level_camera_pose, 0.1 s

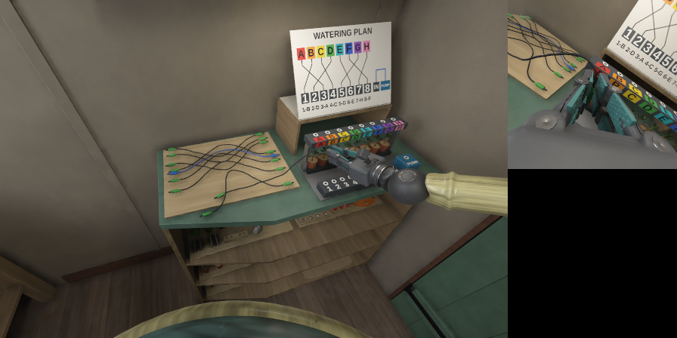R 259 477 552, -48 28 83, 81 -21 54, 10. Base. Camera 1519, 0 70 72, 100 0 0
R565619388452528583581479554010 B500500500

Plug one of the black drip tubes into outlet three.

R571623388457517589588486545000
